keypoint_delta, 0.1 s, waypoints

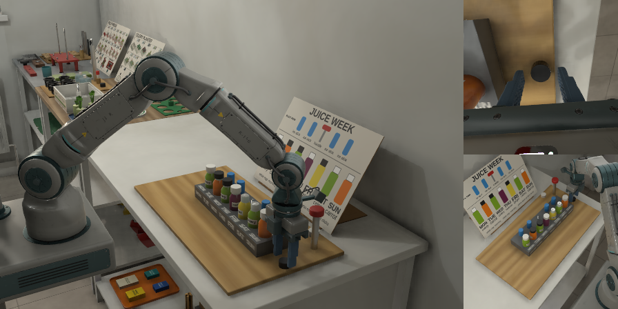R 132 696 1038, 1 100 0, 50 -1 -87, 47. Base. Camera 1576, 0 38 92, 100 -1 0

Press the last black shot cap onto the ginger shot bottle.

R500513500
